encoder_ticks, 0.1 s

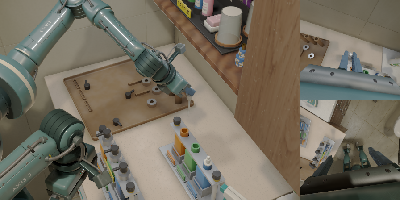R joints 119 15 -92 88 118 -97 74, 416 -9 354, 0 0 -100, 0 -100 0, 110. L joints -24 118 16 108 68 -68 92, 486 509 261, 41 53 -74, 79 -62 -1, 12. Torso joints 464. Base. Camera 750 -380 1063, -30 67 -67, 92 39 -2
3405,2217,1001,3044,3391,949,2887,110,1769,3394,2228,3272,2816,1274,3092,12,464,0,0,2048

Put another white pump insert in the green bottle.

3404,2218,1001,3044,3391,950,2888,110,1675,3485,2303,3259,2850,1297,3145,8,465,0,0,2048
